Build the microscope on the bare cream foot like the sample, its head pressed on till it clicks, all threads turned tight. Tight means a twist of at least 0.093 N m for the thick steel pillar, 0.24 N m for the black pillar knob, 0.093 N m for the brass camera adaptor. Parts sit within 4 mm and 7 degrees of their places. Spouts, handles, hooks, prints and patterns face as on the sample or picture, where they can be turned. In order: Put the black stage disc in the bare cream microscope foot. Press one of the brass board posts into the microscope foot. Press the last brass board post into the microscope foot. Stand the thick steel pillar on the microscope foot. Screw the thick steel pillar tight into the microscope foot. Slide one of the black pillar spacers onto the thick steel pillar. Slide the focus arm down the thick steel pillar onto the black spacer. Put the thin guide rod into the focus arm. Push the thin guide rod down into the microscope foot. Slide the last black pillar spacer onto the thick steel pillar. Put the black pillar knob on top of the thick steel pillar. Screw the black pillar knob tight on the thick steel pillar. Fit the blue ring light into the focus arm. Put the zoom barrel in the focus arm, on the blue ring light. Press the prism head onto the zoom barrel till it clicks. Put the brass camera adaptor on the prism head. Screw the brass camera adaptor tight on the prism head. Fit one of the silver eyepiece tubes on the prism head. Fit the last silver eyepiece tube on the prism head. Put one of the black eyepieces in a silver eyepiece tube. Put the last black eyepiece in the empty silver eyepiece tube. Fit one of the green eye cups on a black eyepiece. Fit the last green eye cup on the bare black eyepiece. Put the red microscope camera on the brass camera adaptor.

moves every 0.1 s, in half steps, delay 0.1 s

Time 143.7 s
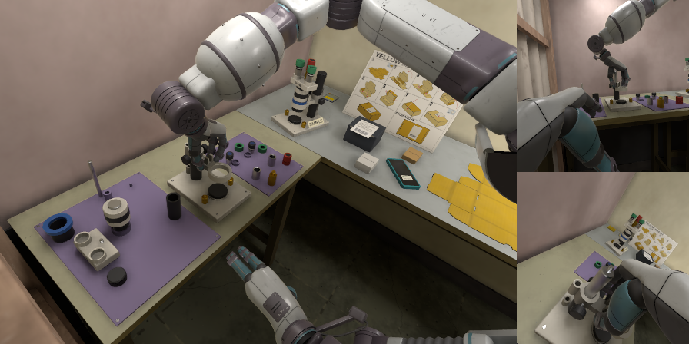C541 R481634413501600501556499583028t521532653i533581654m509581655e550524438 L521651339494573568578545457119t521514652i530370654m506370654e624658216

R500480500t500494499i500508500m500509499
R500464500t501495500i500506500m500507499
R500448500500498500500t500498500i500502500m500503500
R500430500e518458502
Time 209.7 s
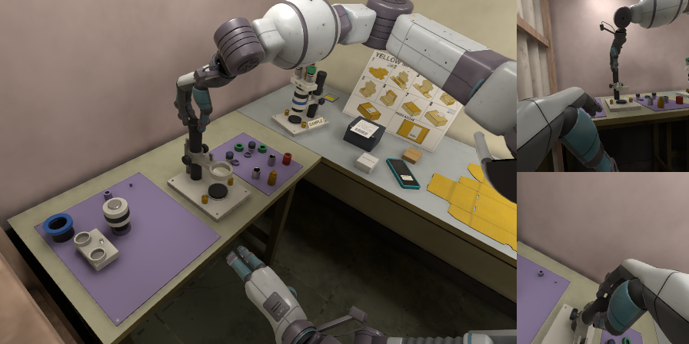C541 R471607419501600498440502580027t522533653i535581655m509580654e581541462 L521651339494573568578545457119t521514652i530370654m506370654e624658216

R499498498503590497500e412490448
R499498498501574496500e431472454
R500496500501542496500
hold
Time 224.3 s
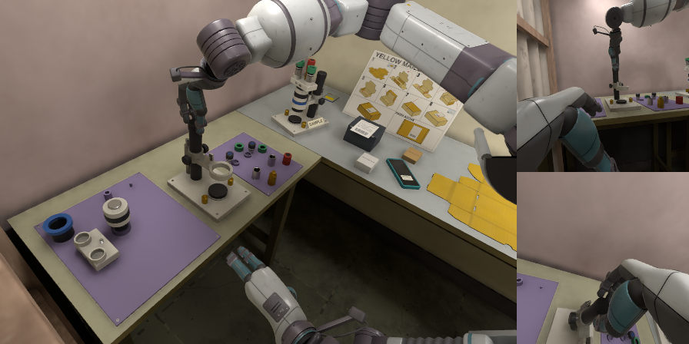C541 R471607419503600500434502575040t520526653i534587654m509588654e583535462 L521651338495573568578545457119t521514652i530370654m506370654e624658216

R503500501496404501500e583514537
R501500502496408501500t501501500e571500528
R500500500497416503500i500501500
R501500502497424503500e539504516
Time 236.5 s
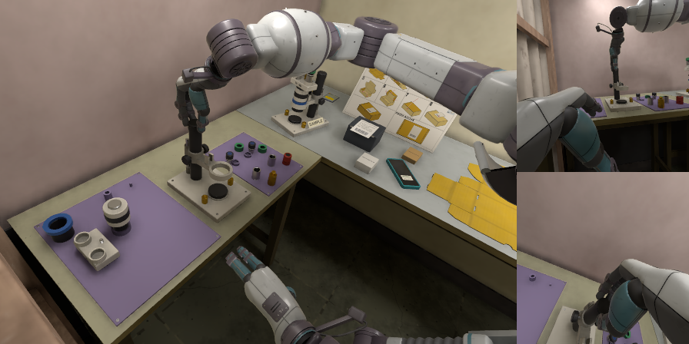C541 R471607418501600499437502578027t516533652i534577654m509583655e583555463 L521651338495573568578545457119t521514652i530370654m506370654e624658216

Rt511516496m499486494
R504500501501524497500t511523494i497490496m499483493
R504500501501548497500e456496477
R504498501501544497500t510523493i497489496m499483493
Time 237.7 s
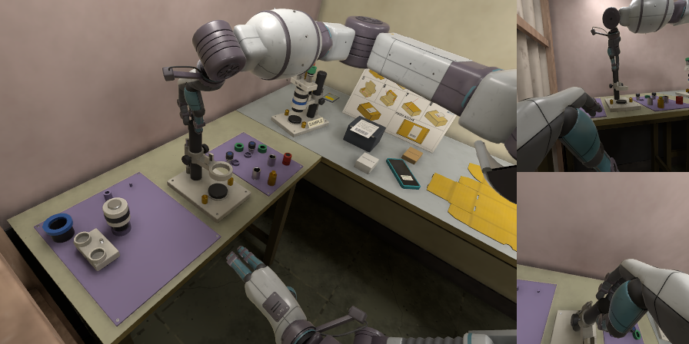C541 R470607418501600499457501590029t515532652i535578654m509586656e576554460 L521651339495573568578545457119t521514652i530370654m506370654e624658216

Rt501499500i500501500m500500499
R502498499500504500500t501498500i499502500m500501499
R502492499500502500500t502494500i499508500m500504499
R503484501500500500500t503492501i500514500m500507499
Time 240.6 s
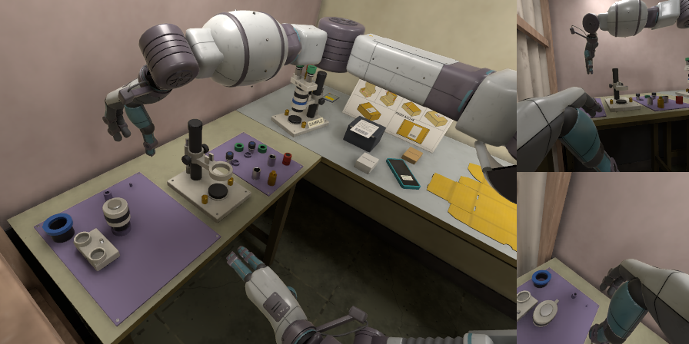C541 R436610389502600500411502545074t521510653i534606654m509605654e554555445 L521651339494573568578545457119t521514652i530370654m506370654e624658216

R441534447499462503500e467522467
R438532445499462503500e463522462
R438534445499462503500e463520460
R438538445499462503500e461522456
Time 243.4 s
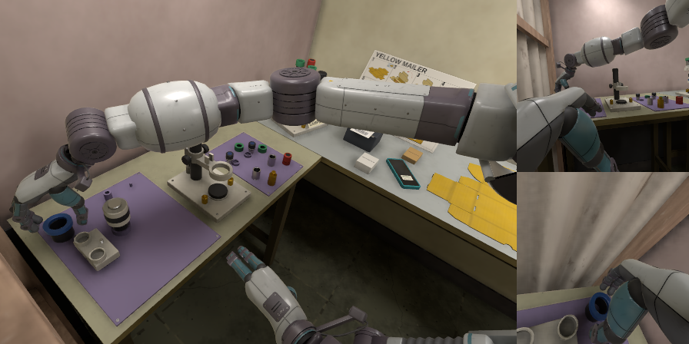C541 R402647361501600500402501480072t521512653i534605654m509605654e530576413 L521651339494573568578545457119t521514652i530370654m506370654e624658216

Rt500507500i500494500m500495500
hold
Rt500505500i500494500m500495500
Rt500504500i500495500m500495500
Rt500504500i500495500m500495500
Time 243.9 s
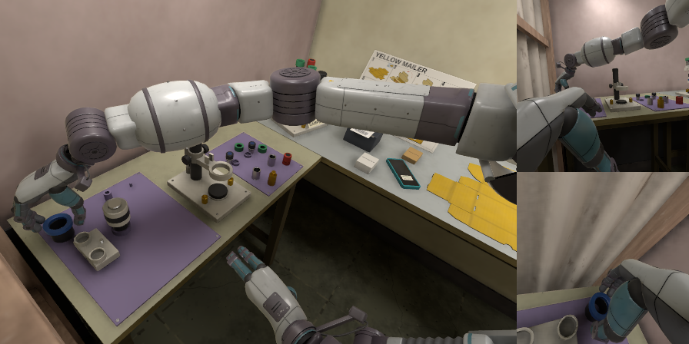C541 R402647361501600500402501480060t522518653i534598654m509599654e530576413 L521651339494573568578545457119t521514652i530370654m506370654e624658216

Ri500495500m500495500
Rt500504500i500496500m500495500
Ri500496500m500495500
Rt500499500i500501500m500499500
Rt500504500i500499500m500499500
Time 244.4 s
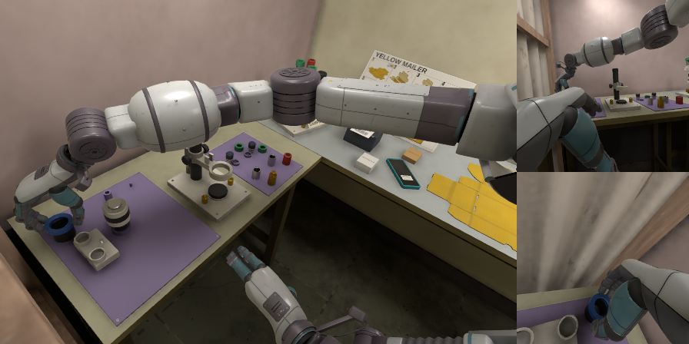C541 R402647361501600500402501480053t521520653i534594654m509594655e530576413 L521651339494573568578545457119t521514652i530370654m506370654e624658216

Rt501510499i499496500m500497499
R500498500t501515498i499493499m500494498
R500486500
R500472500t500514498i500492499m500492498
R503452501
R507438502500498500500
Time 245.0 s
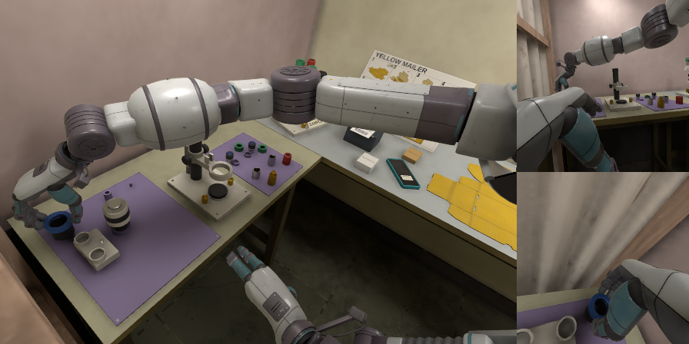C541 R402643361501600500402501480051t521522653i534593654m509593654e530574414 L521651339494573568578545457119t521514652i530370654m506370654e624658216

R516420509t501514498i499493499e508458529
R527410516500496500500e517450543
R545410525e529454558
R560422532497496499500e541464568
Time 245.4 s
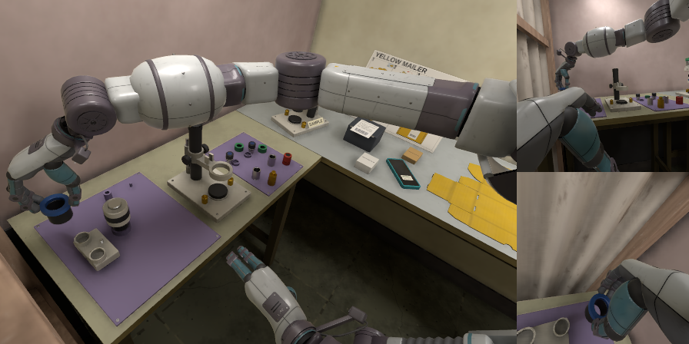C541 R408624363501600501402501478050t521522653i534593654m509593654e534565422 L521651338495573568578545457119t521514652i530370654m506370654e624658216

R573436540497494499500e552472577
R582450547499494498500e562478580
R589470549499494498500e568488580
R590478551499494498500e574492578
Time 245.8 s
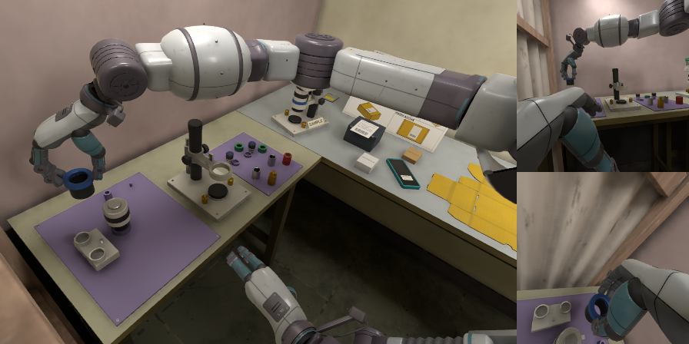C541 R424613372500600500403500474050t521522653i534593654m509593654e547560439 L521651339495573568578545457119t521514652i530370654m506370654e624658216

R593486552499494498500e576496573
R593488554499494498500e582496571
R595490554497494499500e585496566
R595492554497494497500e588496562
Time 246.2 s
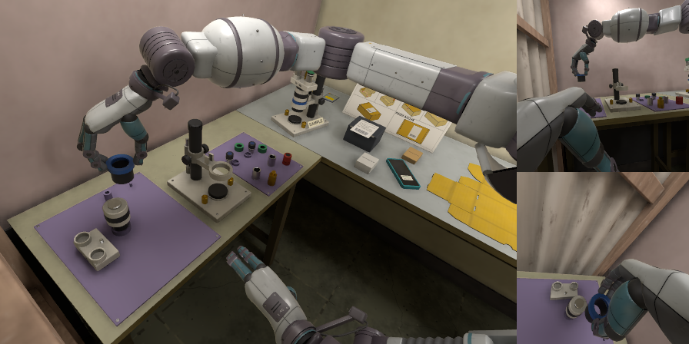C541 R442611381500600500404500471050t521522653i534593654m509593654e565560453 L521651339495573568578545457119t521514652i530370654m506370654e624658216

R595488554499494498500
R595492554499494498500
R594492552499494498500
R593494552499494496500
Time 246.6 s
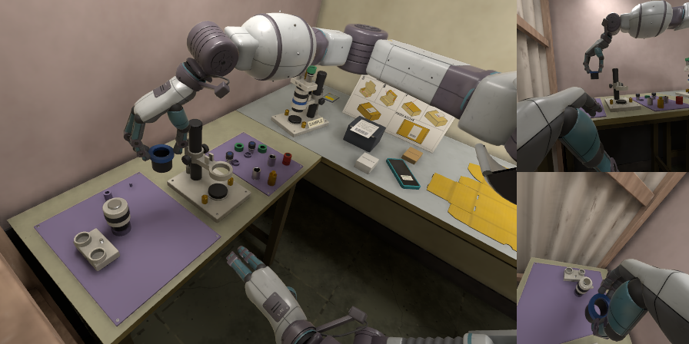C541 R462608391499600499406499467050t521522653i534593654m509593654e585559464 L521651339495573568578545457119t521514652i530370654m506370654e624658216

R593498552e599492540
R593506552499496498500e601494534
R584518547e595498528
R571530541499498498500e581506520
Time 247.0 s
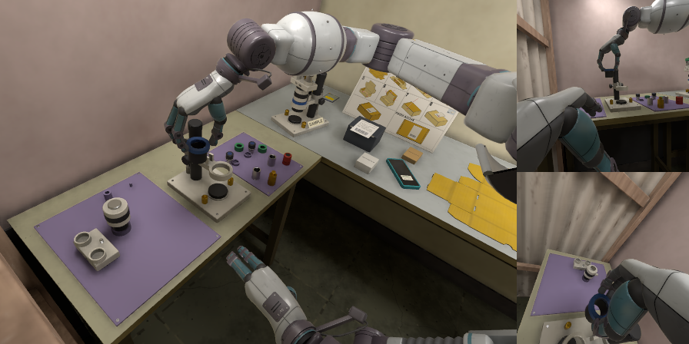C541 R481608401500600499407499464050t521522653i534593654m509593654e606558471 L521651339495573568578545457119t521514652i530370654m506370654e624658216

R549538530e557510512
R529542517e536512506
R513536506e516508503
R505526502
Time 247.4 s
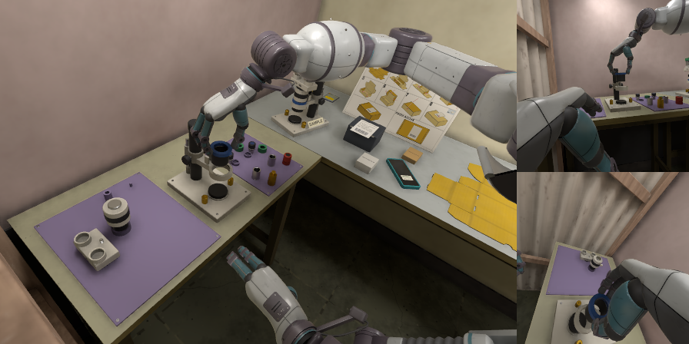C541 R491616406500600499407500463050t521522653i534593654m509593654e615560472 L521651339495573568578545457119t521514652i530370654m506370654e624658216

R500512500
R500506500
hold
hold
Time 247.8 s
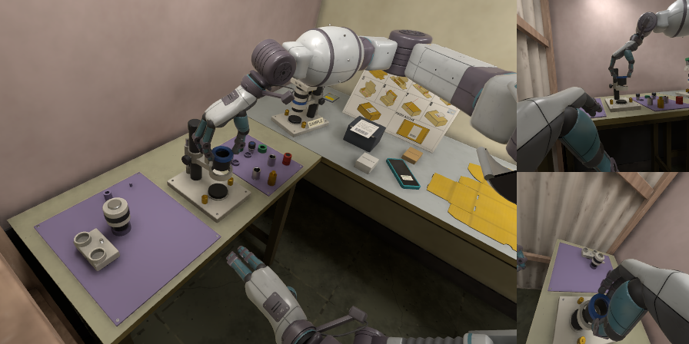C541 R491619406500600499407500463050t521522653i534593654m509593654e615561472 L521651339494573568578545457119t521514652i530370654m506370654e624658216

R499506498499498496500
R499512496t502515498m500494499
R497514499497500497500
R498512501
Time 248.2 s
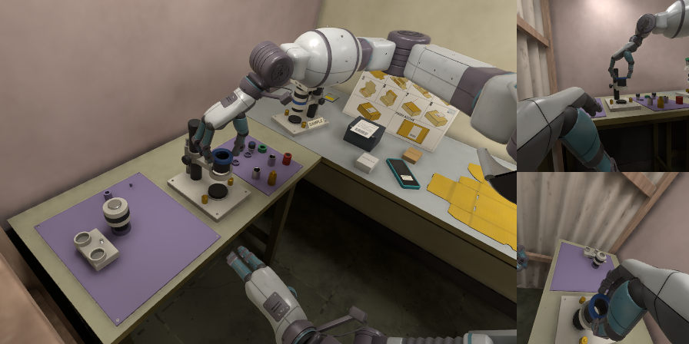C541 R491621406503600498407501463050t522522653i534593654m509593654e614562472 L521651339494573568578545457119t521514652i530370654m506370654e624658216

R501510502500500500500
R500510500
hold
hold
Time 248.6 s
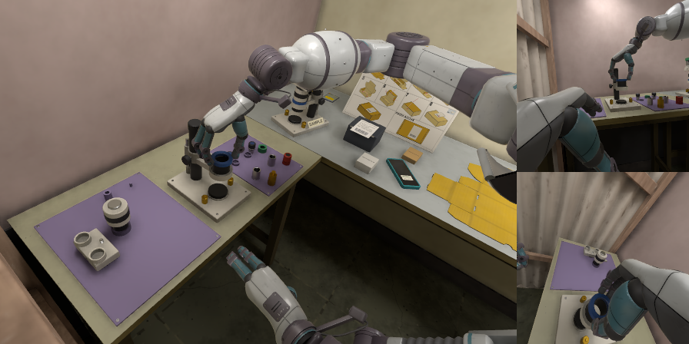C541 R491623406503600498407502463050t522522653i534593654m509593654e614562472 L521651339494573568578545457119t521514652i530370654m506370654e624658216

hold
R502506499
R502516499
R500528500
R500536500
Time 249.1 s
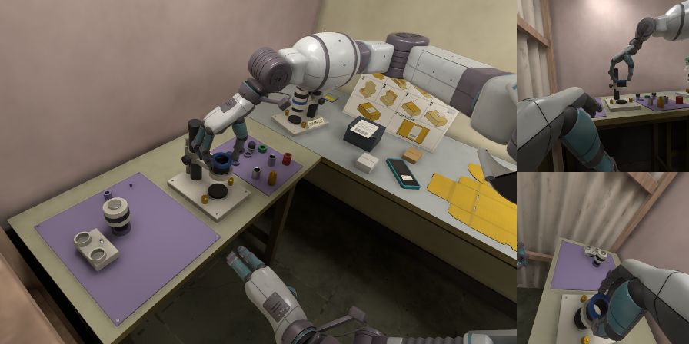C541 R491625406502600498407501463050t522522653i534593654m509593654e614564471 L521651339494573568578545457119t521514652i530370654m506370654e624658216

R500528500
R500516500
hold
hold
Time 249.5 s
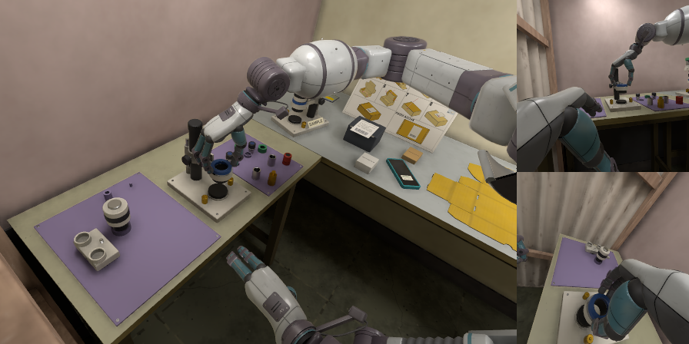C541 R491629406502600498407501463050t522522653i534593654m509593654e614565471 L521651339494573568578545457119t521514652i530370654m506370654e624658216

R500504500
hold
hold
R499504496
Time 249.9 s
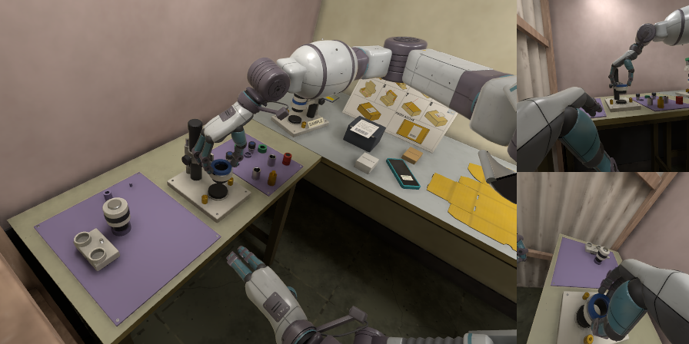C541 R491629406502600498407501463050t522521653i534593654m509592654e614565471 L521651339494573568578545457119t521514652i530370654m506370654e624658216

R496504495
R495502493
R495502491
R492502490
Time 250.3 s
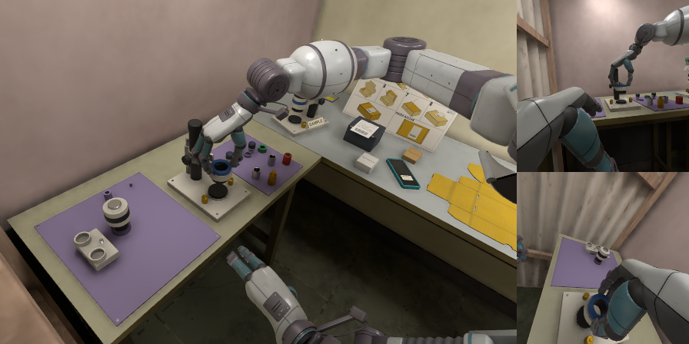C541 R491629405502600498407501463050t522521653i534592654m509592654e613566471 L521651339494573568578545457119t521514652i530370654m506370654e624658216

R492502488
hold
hold
hold
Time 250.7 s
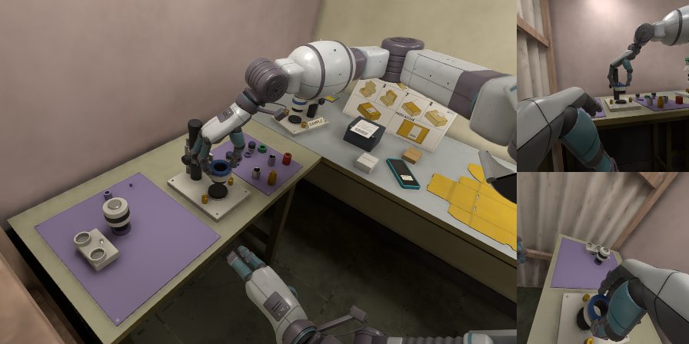C541 R490629404503600498407502463051t522519653i533591654m509591654e612566471 L521651339494573568578545457119t521514652i530370654m506370654e624658216

R495502491
R492502488e491496499
hold
hold
hold
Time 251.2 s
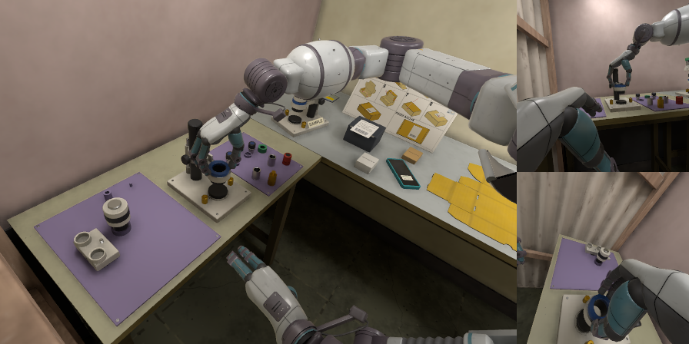C541 R489630403503600498407502463051t522520653i533591654m509591654e610565471 L521651339494573568578545457119t521514652i530370654m506370654e624658216

hold
Rt501512499i500497500m500497500
Rt500504500i500499500m500499500
R499500496500502500500t500499500i500500499m500500499
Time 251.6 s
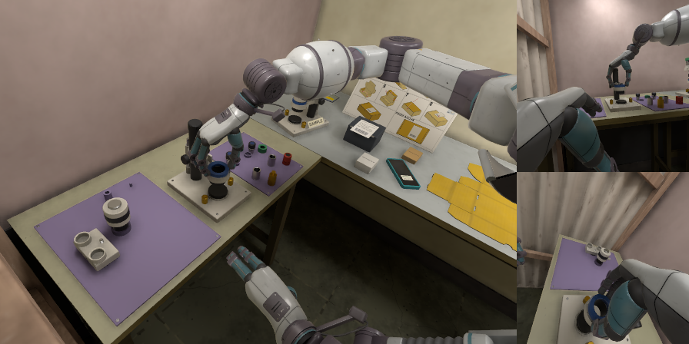C541 R489630403503600498407502463051t521520653i534592655m509592655e610565471 L521651339494573568578545457119t521514652i530370654m506370654e624658216

Ri500501500m500500499
Rt501499500m500501500
R499498498t501500500i500502500m500502500
R500492500t501498500i500503500m500504500
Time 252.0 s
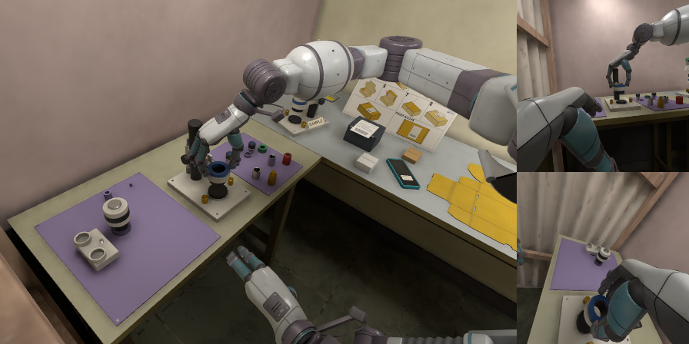C541 R489629403503600498407502463056t521517653i534593654m509593654e610565471 L521651339494573568578545457119t521514652i530370654m506370654e624658216

R500486500t500495500i500507500m500508500
R500478500t500494499i500508500m500508500
R500474500500498500500t500497500
R500476500t501500500
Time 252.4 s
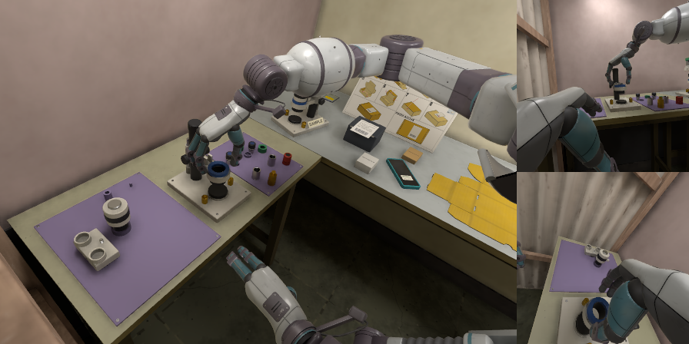C541 R489625403503600498407502463069t521512653i534601654m509601654e610564471 L521651339494573568578545457119t521514652i530370654m506370654e624658216

R500486500t500502500
R500494500
hold
hold
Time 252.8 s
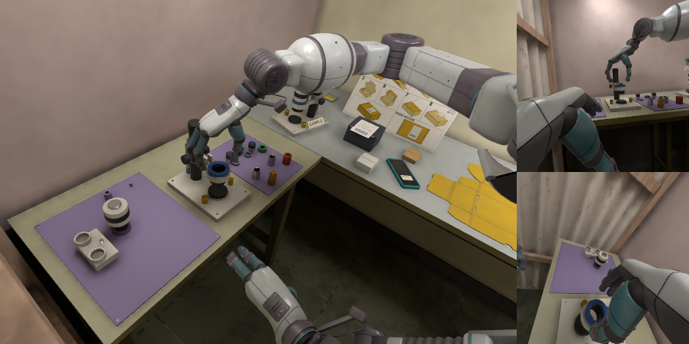C541 R489623403503600498407502463067t521514653i534602654m509602654e610563471 L521651339494573568578545457119t521514652i530370654m506370654e624658216

hold
R501498502501500502500t500501500
R503496503501500504500
R506498504503500503500
R508500504
R505502502503500501500
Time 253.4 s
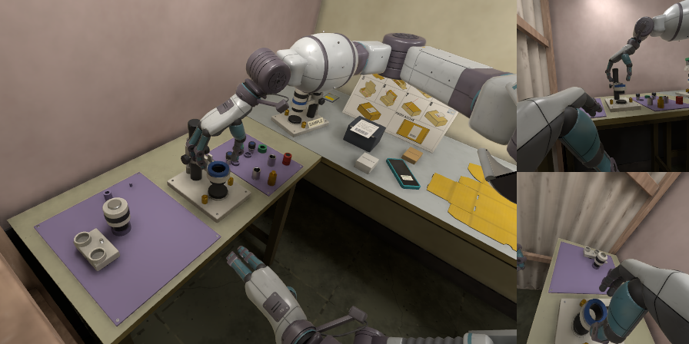C541 R490623403501600499407501463067t521514653i534602654m509602654e612563471 L521651339494573568578545457119t521514652i530370654m506370654e624658216

hold
R500502500
hold
hold
R500508500
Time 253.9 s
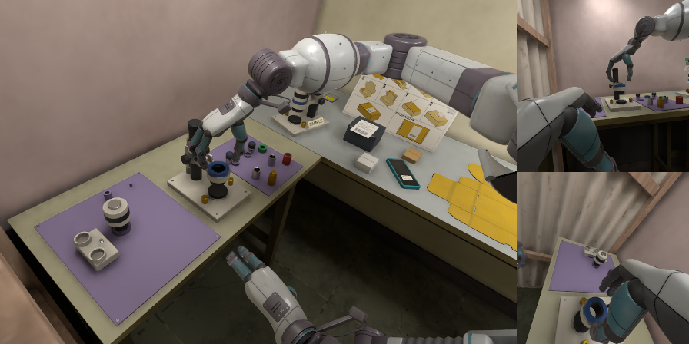C541 R490623404500600500407500463067t521514653i534602654m509602654e612563471 L521651339494573568578545457119t521514652i530370654m506370654e624658216

R500516500
R500524500
R500526500497500499500
R500522500
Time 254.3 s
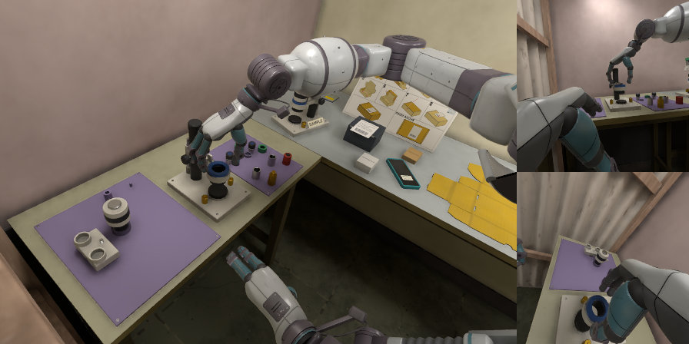C541 R490628404501600500407501463067t521514653i534602654m509602654e612565471 L521651339494573568578545457119t521514652i530370654m506370654e624658216

R501514502500500500500
hold
hold
hold
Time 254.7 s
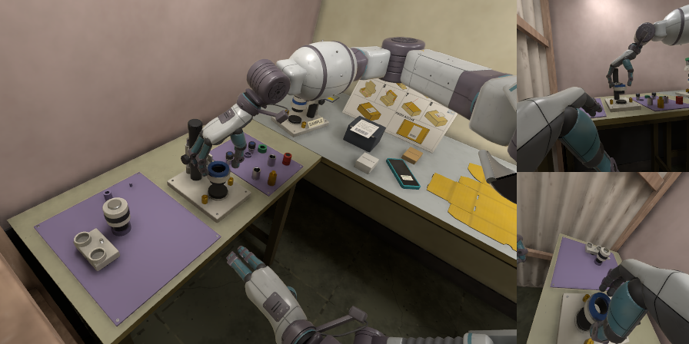C541 R490629404501600499407501463067t521514653i534602654m509602654e612566471 L521651339494573568578545457119t521514652i530370654m506370654e624658216

Rt500504500i500496500m500497500
Rt500505500i500495500m500496500
Rt500505500i500495500m500496500
Rt500504500i500495500m500496500
Rt500504500i500495500m500496500
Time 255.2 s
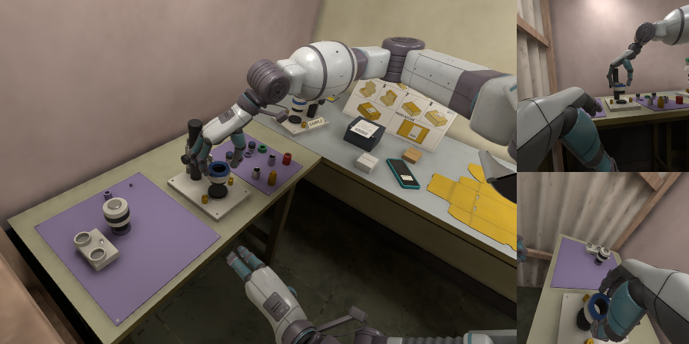C541 R490629404501600500407501463057t522519653i534596654m509597654e612566471 L521651339494573568578545457119t521514652i530370654m506370654e624658216

Rm500496500
Rt500503500i500501500m500496500
Rt500499500i499500500m500501500
Rt500505500i499497500m500499500
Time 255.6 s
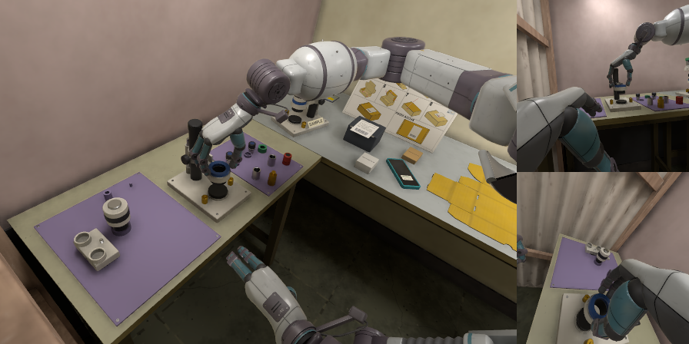C541 R490629404501600500407501463053t522522653i533595655m509595654e612566471 L521651339494573568578545457119t521514652i530370654m506370654e624658216

Rt500510499i499493499m500496499
Rt501514498i500492499m500493499
hold
Rt501513498i500492499m500493499
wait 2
R503502501i499492499
R504502505
R505500507e505492502
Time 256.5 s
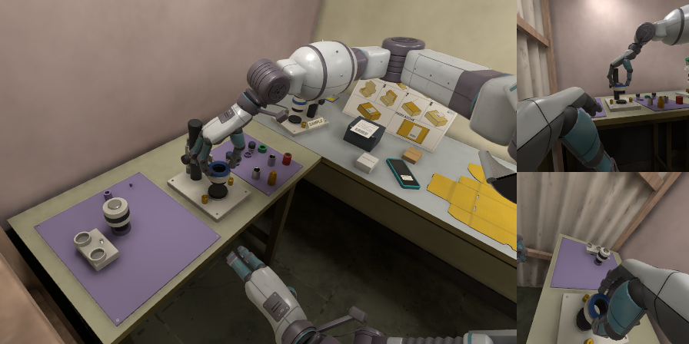C541 R490629404501600500407501463050t522523653i534594654m509594654e613566471 L521651339494573568578545457119t521514652i530370654m506370654e624658216

hold
R503502503
hold
R503502503
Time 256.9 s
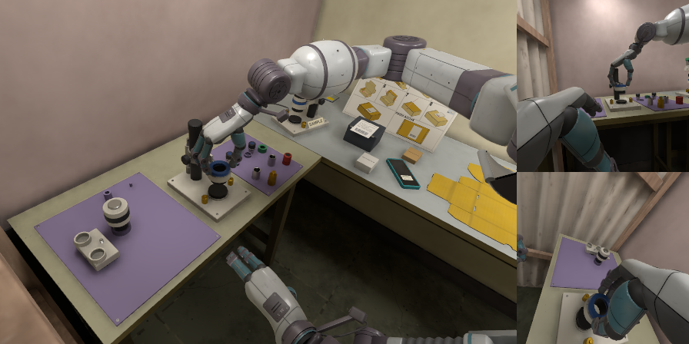C541 R490629404500600499407500463050t522523653i534594654m509594655e613565471 L521651338494573568578545457119t521514652i530370654m506370654e624658216

hold
hold
R503502503
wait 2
Rt501506499i499496499m500496499
R500502500500502500500t500499500i500499500m500499500
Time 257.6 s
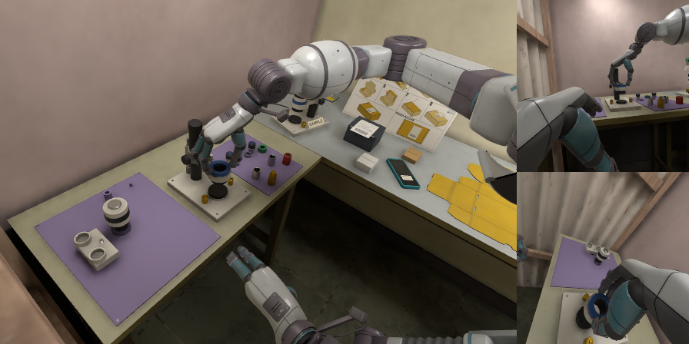C541 R491629405500600499407500462050t522524653i534594654m509594655e613565471 L521651338494573568578545457119t521514652i530370654m506370654e624658216

Ri500501500m500501500
hold
R501500502499502498500t500499500i500501500m500501500
Ri500501500m500501500
